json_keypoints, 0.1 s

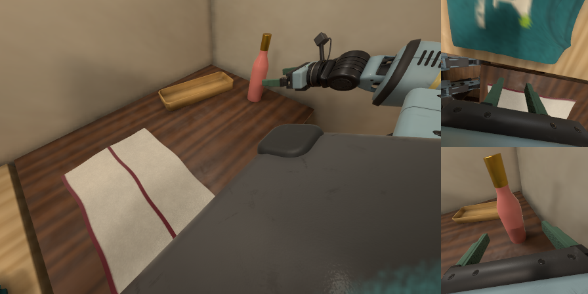R 406 -570 948, 90 -9 -42, -10 -99 0, 110. L 351 226 967, 1 -1 -100, 100 0 1, 44. Base. Camera 190 -53 1219, 42 -43 -80, -72 -69 0
{"right": {"points": [297.6, -559.3, 998.0, 412.4, -505.6, 947.5, 399.4, -635.0, 947.7]}, "left": {"points": [350.0, 226.7, 1087.3, 382.6, 225.9, 967.4, 318.6, 226.2, 967.1]}, "base": [0.0, 0.0, 0.000]}

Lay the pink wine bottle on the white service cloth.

{"right": {"points": [323.9, -560.1, 988.5, 438.7, -506.6, 937.8, 425.5, -635.9, 938.0]}, "left": {"points": [350.5, 226.3, 1087.3, 383.1, 225.7, 967.4, 319.1, 225.9, 967.1]}, "base": [-0.1, -0.1, 0.000]}
